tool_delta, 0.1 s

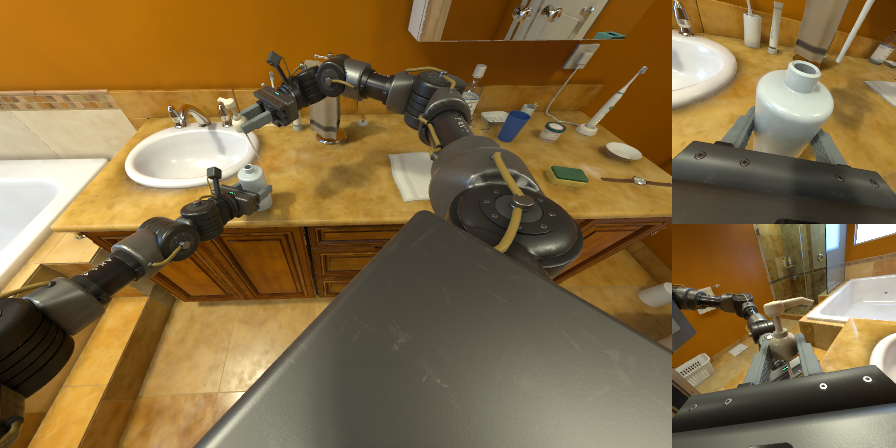R -214 276 503, -72 11 -68, -69 0 72, 33. L -235 473 508, 30 34 89, 95 0 -32, 69. Camera 543, 0 79 61, 100 0 0

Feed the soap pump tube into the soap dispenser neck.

R512517510499517501468 L499500500500500500490
